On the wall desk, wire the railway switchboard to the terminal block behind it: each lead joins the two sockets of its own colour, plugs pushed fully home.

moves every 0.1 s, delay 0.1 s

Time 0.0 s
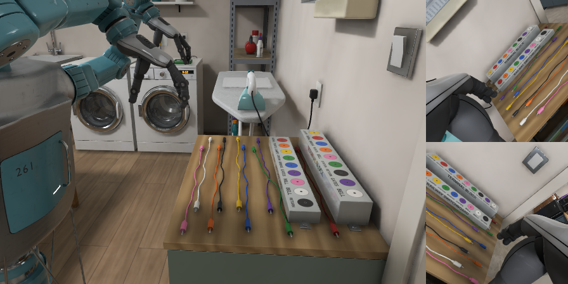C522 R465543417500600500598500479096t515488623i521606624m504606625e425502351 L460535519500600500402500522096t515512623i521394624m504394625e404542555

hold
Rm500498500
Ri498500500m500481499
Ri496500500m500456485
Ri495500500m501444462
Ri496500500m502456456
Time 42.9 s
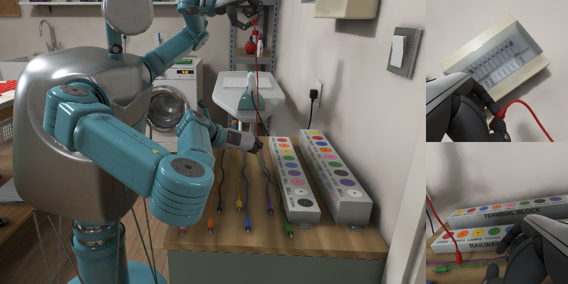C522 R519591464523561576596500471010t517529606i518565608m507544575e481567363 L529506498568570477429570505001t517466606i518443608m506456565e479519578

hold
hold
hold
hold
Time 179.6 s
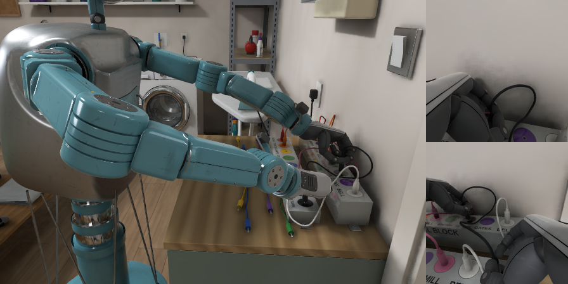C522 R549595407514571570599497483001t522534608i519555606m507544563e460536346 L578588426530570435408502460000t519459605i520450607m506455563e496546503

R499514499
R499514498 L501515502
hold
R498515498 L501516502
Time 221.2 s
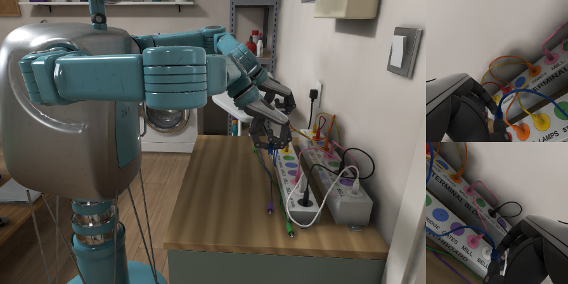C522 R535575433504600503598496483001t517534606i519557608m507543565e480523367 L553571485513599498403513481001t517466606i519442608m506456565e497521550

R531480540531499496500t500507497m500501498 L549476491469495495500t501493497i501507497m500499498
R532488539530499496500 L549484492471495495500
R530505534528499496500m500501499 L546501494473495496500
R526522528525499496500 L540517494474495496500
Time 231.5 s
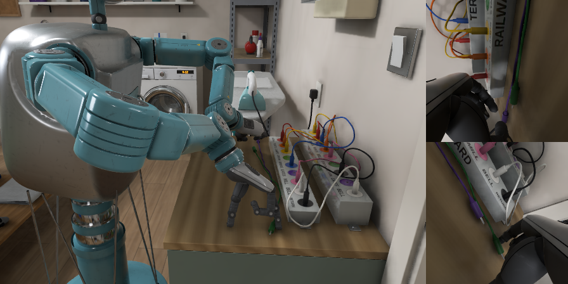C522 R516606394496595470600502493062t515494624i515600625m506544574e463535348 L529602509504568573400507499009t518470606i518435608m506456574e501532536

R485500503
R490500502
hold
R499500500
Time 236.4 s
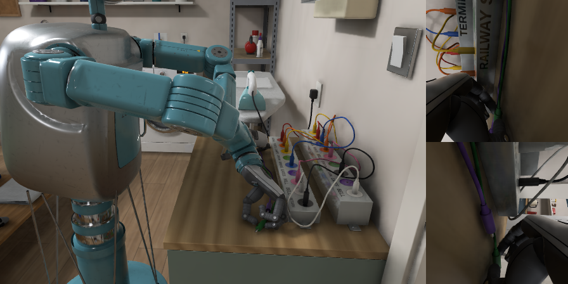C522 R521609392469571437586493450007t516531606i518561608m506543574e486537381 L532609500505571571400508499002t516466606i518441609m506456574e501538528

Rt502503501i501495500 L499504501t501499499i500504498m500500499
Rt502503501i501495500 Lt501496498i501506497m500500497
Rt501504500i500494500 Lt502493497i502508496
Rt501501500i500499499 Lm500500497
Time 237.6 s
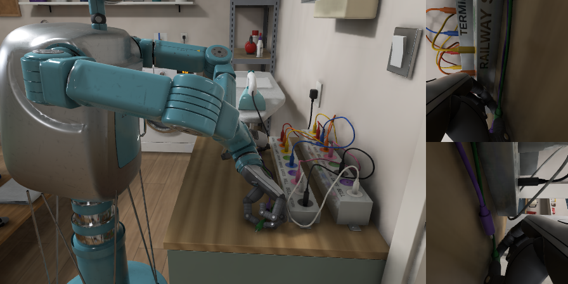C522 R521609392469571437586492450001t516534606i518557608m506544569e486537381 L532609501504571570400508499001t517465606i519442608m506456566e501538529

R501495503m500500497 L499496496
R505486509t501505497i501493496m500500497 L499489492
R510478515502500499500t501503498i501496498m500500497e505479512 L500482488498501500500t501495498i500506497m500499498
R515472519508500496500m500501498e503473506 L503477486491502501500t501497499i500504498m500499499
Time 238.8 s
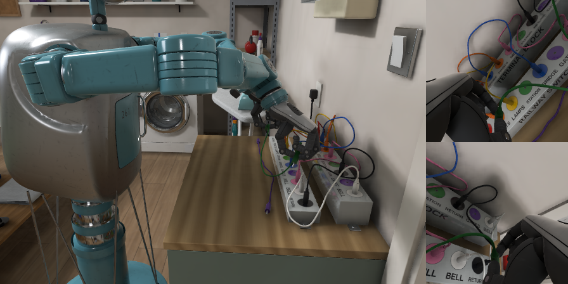C522 R549575420502600494586495449002t517534606i519557608m506544565e484519376 L540579479498600505401497513002t518466606i519443608m506455565e497525551

R540470529528499485500t500505498i501494497m500501498 L524472481468506505500t500494497i501506497e492507520
R541475529528499485500t500506497i501493496 L527483481469506505500t501493497i501507497m500500498
R542482528527499485500 L528499482470506505500i501507496
R541497527525499486500 L522518488472506505500
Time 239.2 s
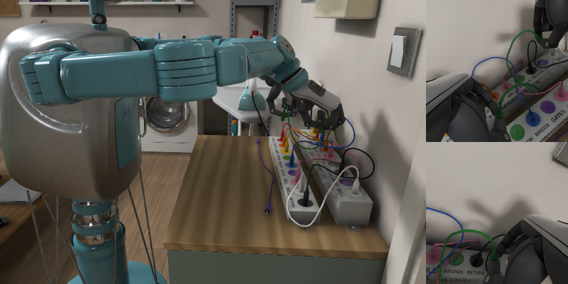C522 R565564432520593529586498448002t517534606i519557608m506545563e484521375 L549571471489593466403497522002t518466606i519443608m506455563e495528557

R537514523522499487500 L512533494475505504500t501492496
R525530516519499489500 L505538498478504503500
R513540507516500491500 L502535500481503503500
R504540502511500493500 L501530500487502502500t500495497i500505497
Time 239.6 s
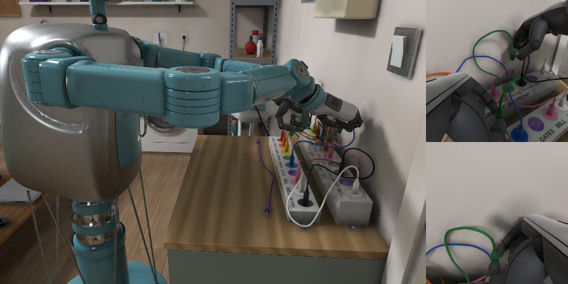C522 R578570442534576556586499449002t517534606i518557608m506545563e486532378 L554582467480575437405500530001t518466606i519443608m506455563e492544559

R500535500507500496500 L500526500493501501500t500497498i500503498
R499527501t500504497i501495497 L499521500m500500501
R500521500t500502498i501497498 L500515500m500500502
R500513501t501503498i501495498m500499501 L500509500i501504498e500501498
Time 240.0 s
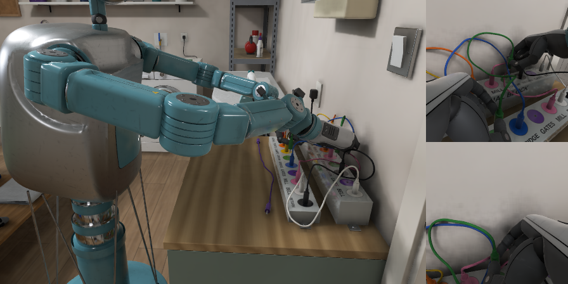C522 R579584442538568562586499449002t517534606i518557608m506545563e484544378 L554593467478568430405502531002t518466606i518443608m506455563e489555558

R500507500 L500505500
Rm500499502 L500501500
hold
hold
hold
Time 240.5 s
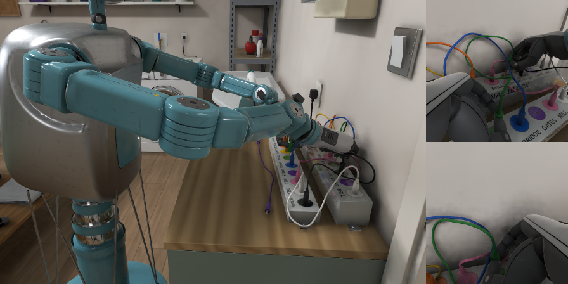C522 R579586442538569562586499449002t518534606i519557608m506544565e484545378 L554594467478569430405501531002t518466606i519443608m506455565e489555558

R500503500497500501500 L499502500501500500500
R500505500495500502500 L498504500
R500505501496500502500 L498505500501501500500
R500505501 L499505500
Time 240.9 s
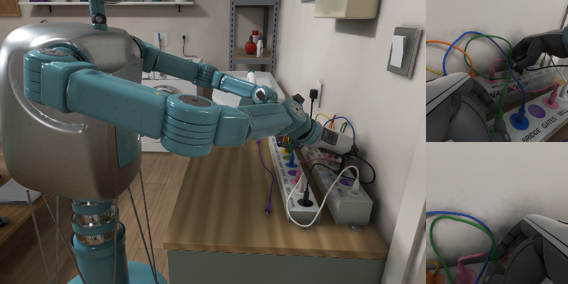C522 R579587442536572559586498449002t518534606i519557608m506544565e485544379 L554595467478569431405501531002t518466606i519443608m506455565e489555558

R500505500 L500504499500500500500
R500505500 L500504500
hold
R500502500
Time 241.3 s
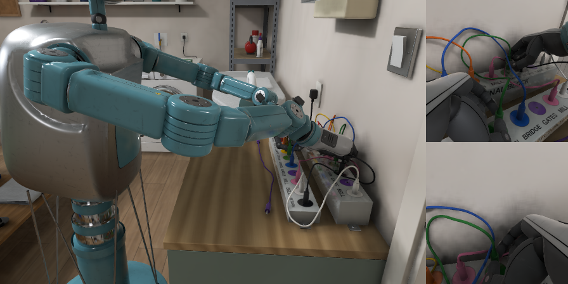C522 R579589442536573558586498449002t518534606i519557608m506544565e485545380 L553596467478569431405501532002t518466606i519443608m506455565e489556558

Rt501505498i501494497m500500499
Rm500501499 Lt500496498
Rt500506497i501493496m500501498 Li501505498
Rt501511495i502489494m500501500 Lt501492496i501509496
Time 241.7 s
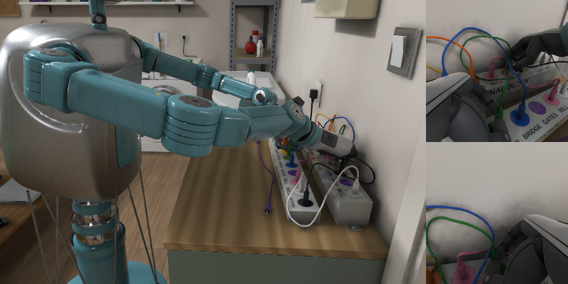C522 R579589442536573558586498449002t518534606i519557608m506545564e485545380 L553596467478569432405501532002t518466606i519443608m506455565e489556558

R500502500t502519489i504482488m500500501 L500502500t502485492i503514491m500500501
R500503500t503525484i505477483m500500501 L500503500t503478487i504520486
R500504500t503525483m500500499 Lt503475484i505523483m500500499
R500504500i505477482 L500504499
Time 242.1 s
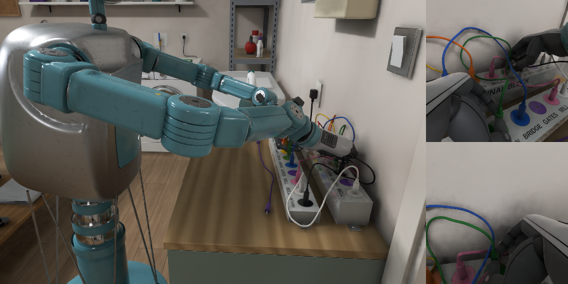C522 R579589442536573558586498449002t518534607i519557609m506545564e485545380 L553597467478569431405501532001t518466606i519443608m506455565e489556558

R500505500i505476482 L500506499t503475483m500500498
R500507500 L500507499
R500508501 L499508500i505523482
R500507501t503526482i505476481 L499507499
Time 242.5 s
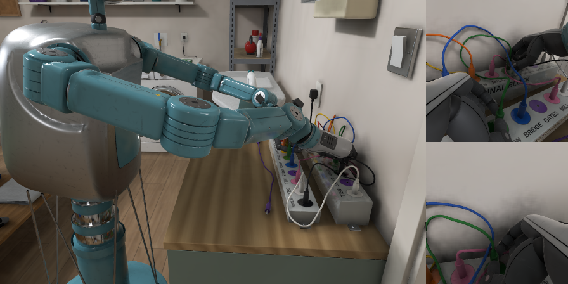C522 R579590442536573558586498449002t518534607i519556609m506545563e485545380 L553598467478569431405501532001t518466607i519443608m506455563e489556557

R500507501 L499507499
R500508501
hold
hold
R500508500 L500508500
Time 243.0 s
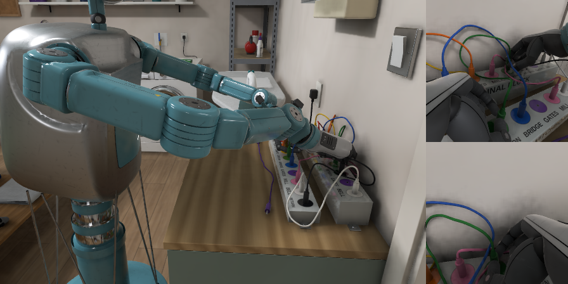C522 R579590442536573558586497449001t518534607i519556609m506545563e485546381 L553598467479569431405502531001t518466607i519443608m506455563e489557557

R500508499 L501508501
R499509499 L501509502
R499510499 L501510502
R499511499 L500510501
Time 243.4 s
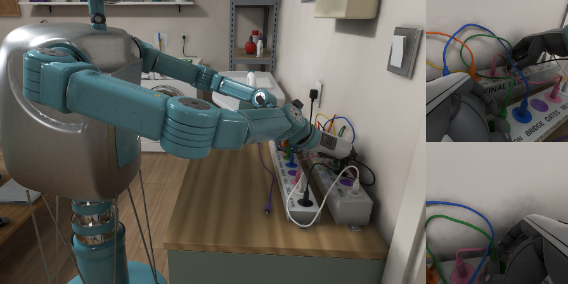C522 R579590442536573558586497450001t518534607i519556609m506545563e485546380 L554598468478569431405502532001t518466607i519444608m506455563e489557557

R499512498 L500511502
R499514498 L500512502
R499515498 L499511500
L499507497t502481488i503516490
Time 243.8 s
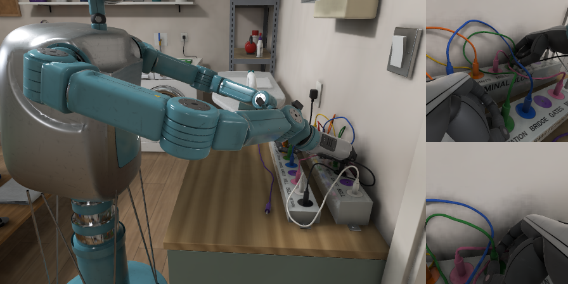C522 R579591442536573558587497450001t518534607i519556609m506545563e484546380 L554600469478570431405502531000t519460603i520450604m506455563e488558557

Li504516489
Lt503480487i504517488
Lt503479486i504518487
Rt503525482 Lt503480486
R499506499t503520488i504482487m500500502 L499503497t502486491i503511492m500500502
R499503499t501507497i501495495m500500504 L499502498t500499499i500498500m500500504
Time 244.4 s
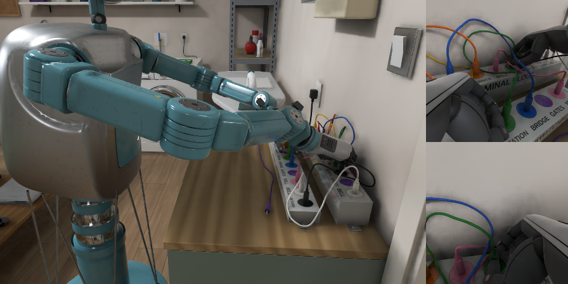C522 R579591442536573558587497450001t518534607i519556609m506545563e484546380 L554601469478570432405502532000t518459604i520450605m506455563e488558557

R499502500t500498499i499505498m500497508 L499501498t499509503i498488502m500501506
Rt500496500i499507499m500499509 L499499498t499510502i498487503m500502509
R500501499t500495500i499508500m500499507 L499494496m500501508
Ri499505500 L498490494t500505501m500500507
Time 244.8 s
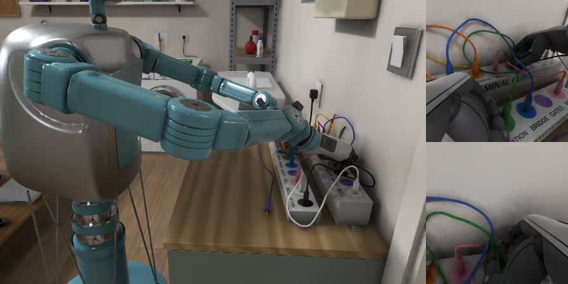C522 R579592442536573558586498450003t518533606i518560607m506543571e484546380 L554600469478570432405501532001t518465606i518441607m507456569e488558557

Rt500499500i500501500 L498486493m499500505
Ri500499500 L499486495m500500501
L500491497
hold
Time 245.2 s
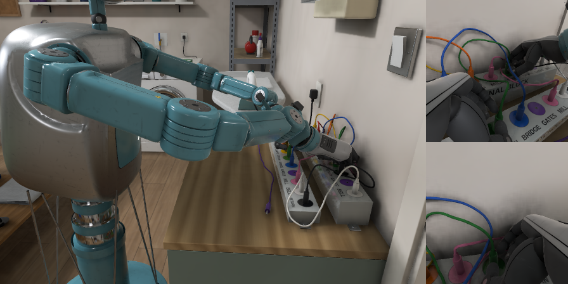C522 R579592441536573558586498449008t518530607i518564608m506543574e484546380 L553595466478570432405501532008t517469606i518437608m506456576e489555558

Lm500500499
hold
Lt500497500i500503500
L500501500t500495500i500505500
Li501505500
L500501500i501505500
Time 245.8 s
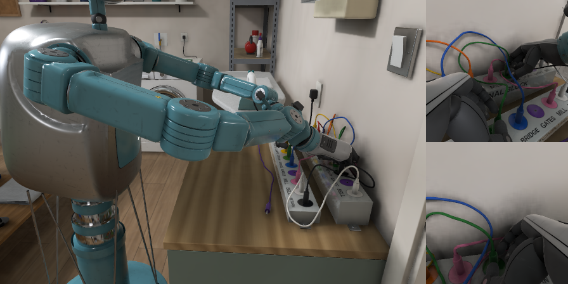C522 R579592441536573558586498449008t518530607i518564608m506543574e484546380 L553595466478569432405501532003t518466607i518440608m506456574e489555557

Lt500503500i501505500
L500501500i500505500
Lt501493496i501508495m500500498
L500501501t502483490i503514489m500500497
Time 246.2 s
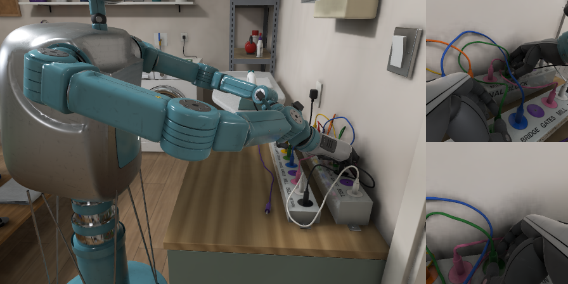C522 R579592441536573558586498449008t518530607i518564608m506543574e484546380 L553595466478569431405501532002t518468607i519444608m506456574e489555557

L500502501t503475484i505519483m500500497
L500503501m500500497
L500504501t502475483i505522483m500500497
Lm500500497
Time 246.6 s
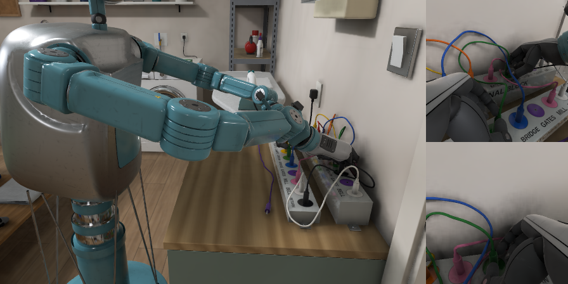C522 R579592442536573558586498449008t518530607i518564608m506543574e484546380 L553595466478569431405501532001t519467607i519444608m506456571e489555558

L500504501t502474482m500500497
hold
Lt501474481i505521484m500500497
Lt501473480i505522484m500500497
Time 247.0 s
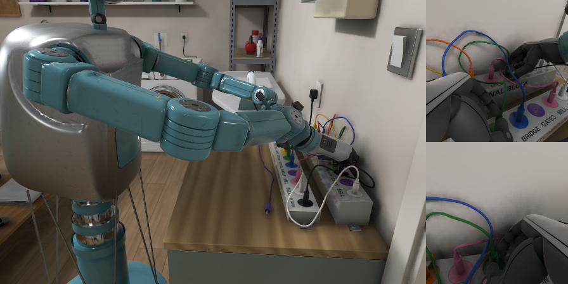C522 R579592442536573558586498449008t518530607i518564608m506543574e484546380 L553595467478569431405502532001t520467608i519445607m507456568e489556558

L500504501
L501506502m500500497
L501507502
L500509502
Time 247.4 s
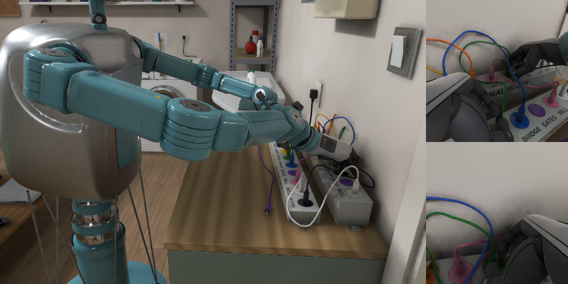C522 R579592441536573558586498449008t518530607i518564608m506543574e484546380 L554595467478569431405502532001t521467608i519446607m507456564e489556558

L499510502t500472479m500499499
L498511502
L498513502
L498514502
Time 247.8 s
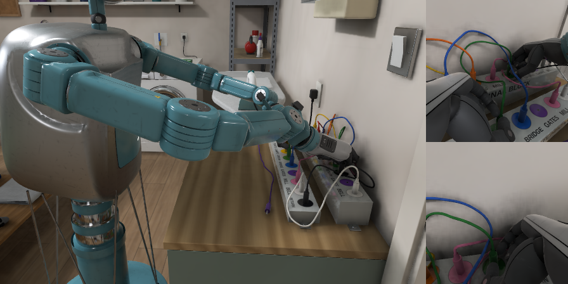C522 R579592441536573558586498449008t518530607i518564608m506543574e484546380 L554595467479569431405502531001t523467608i519447606m507455563e489556557

hold
hold
Lt497474481i506523482
hold
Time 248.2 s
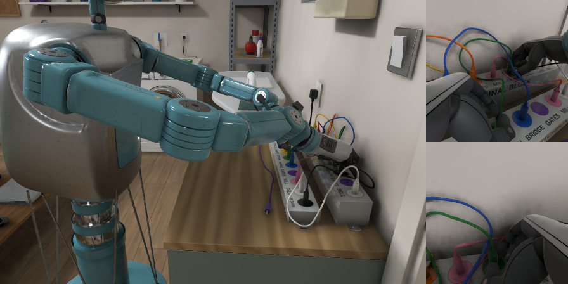C522 R579592441536573558586498449008t518530607i518564608m506543574e484546380 L554597467479569431405503531000t525464607i519445608m507455562e488557557

hold
L497509501
L497510501
L497511501
L497512501
Le500500500
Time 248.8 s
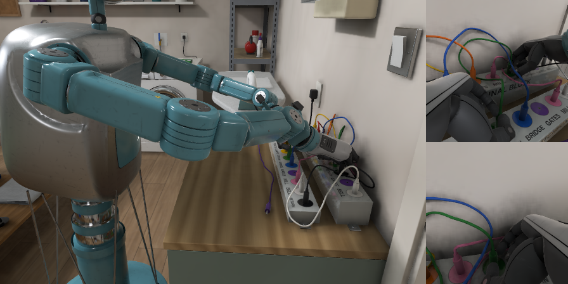C522 R579592441536573558586498449008t518530607i518564608m506543574e484546380 L554597467479569431405503531000t525464607i519445608m507455562e488557557

hold
hold
hold
Rt499494500i499506500 L498507501t499478488i504521488m500500501
Rt499489501i499511500 L499503500t495494507i499502509m500501505
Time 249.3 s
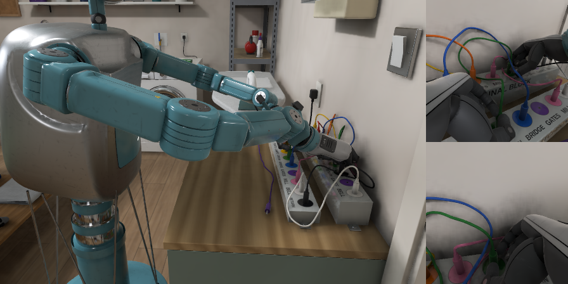C522 R579592441536573558586498449008t518530607i518564608m506543574e484546380 L554597467479569431405503531000t525464607i519445608m507455562e489556557

R500500500t498484503i498516502 L499502500t494523518i496469519m500502508
R500499500t497483510i498518511 Lt491539515i495455515m500500506
Rt498484515i499520518 L499505498t491545508i498455505m500500504
R500498499t500482514i500523514 L500498500t494527500i500479498m500500505
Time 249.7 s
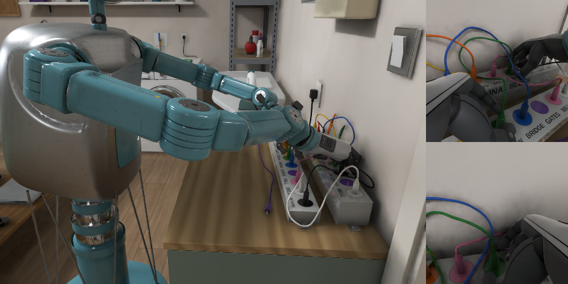C522 R578592442536573558586498449034t516513613i515581615m506543574e484546380 L554598467478570432405501532040t519489625i514412627m507457569e489556557

R498494496t501485508i502515507 L501494505t498510499i501495499
R497490493t498487503i503511500 L503490509t499500500
R495482488t499493500i503511498 L503483512501500500500
R490474485498500500500t499497500i503512497 L501477514502500499500
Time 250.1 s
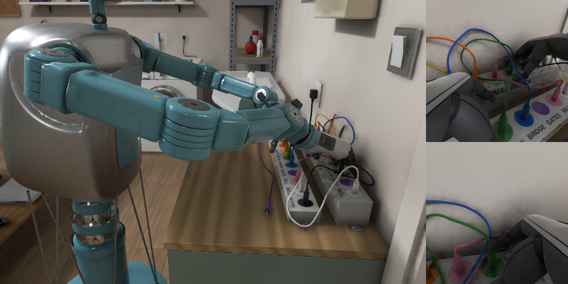C522 R577590441535573559586499450056t516496624i515591628m506544575e484545378 L555595469478570432405501532063t515507624i515400625m507457574e489555559

R482471482491498502500i502511497 L498474519509499498500
R474470480483496505500t500501500i500506498 L494471523517498497500
R465473480477495507500t500501500i498502499e494461483 L488471528523498496500
R459477482474494509500i497501499 L483474533527497496500
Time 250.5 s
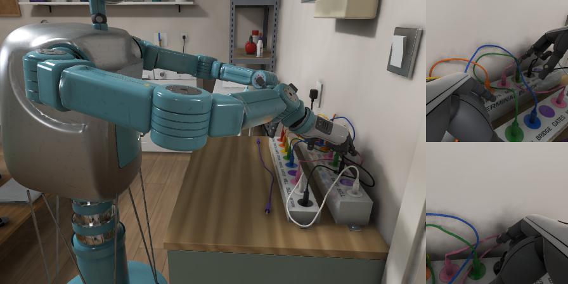C522 R570579433531581550588495452063t515494624i518599626m506543574e481536369 L554585477481579441405500530062t515506624i515401626m507457574e488545565

R452484482471493510500 L477479536531496495500
R448492483468492511500i499503499 L472484537534496495500e495466511
R446501484467492512500 L469494537535496495500e496472507
R447510486466492512500 L468504536536496495500e499480501
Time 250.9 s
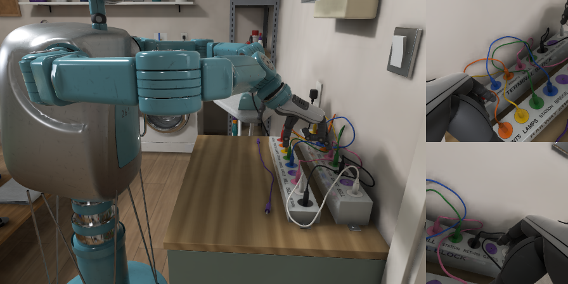C522 R550572424517597515593490464060t515494624i515596627m506543574e478522365 L545576494491597479403496524062t515506624i515401626m507457574e486530572

R451519488466492512500 L469515532536496495500e505489493
R457527490466492512500 L472525526536497495500e512497484
R466534493468492511500 L478532518534497495500e519505473
R476536496470493510500 L484535512531497496500e522511465
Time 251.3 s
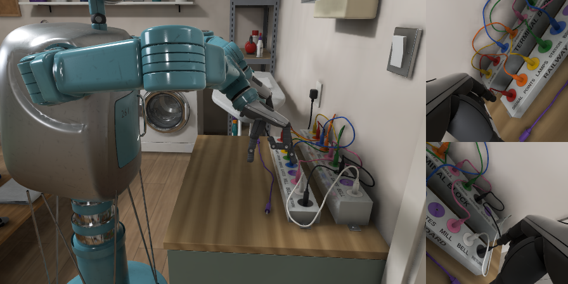C522 R528580417501595468598492479060t515495624i515596627m506543574e481516370 L533581510500595530401495515062t515506624i515401626m507457574e487525570

R484535498473494509500 L490534506528497496500e522515460
R491531500478495508500 L495530503524497496500
R496525500485496506500 L497524500517498498500
R498518500490498503500 L498516499511499499500
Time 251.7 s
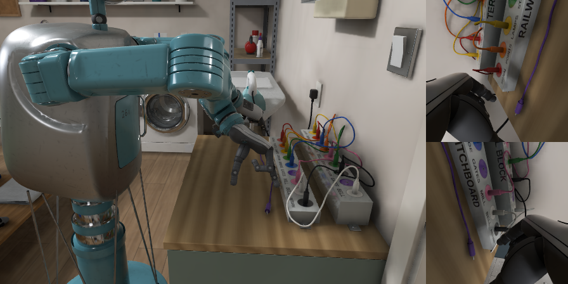C522 R520594415494573432600500491060t515495624i515596627m506543574e489523388 L528595515504573568400498508062t515506624i515401626m507457574e497532551

R499509501495499501500 L499508500
L500503500502500500500
R500500500 L500501500
hold
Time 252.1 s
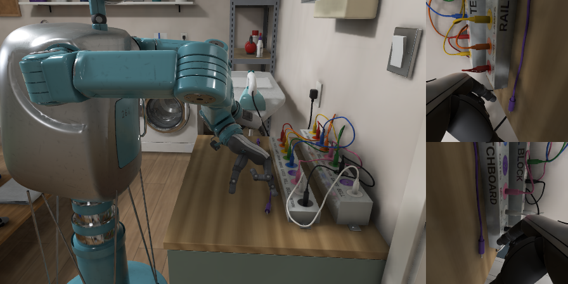C522 R520598415494568427600501493060t515495624i515596627m506543574e490525390 L528598516504568573400498507062t515506624i515401626m507457574e498534549

R500502499 L500502501
R499511497 L500510505
R498520494 L500518508
R499521495 L500520507
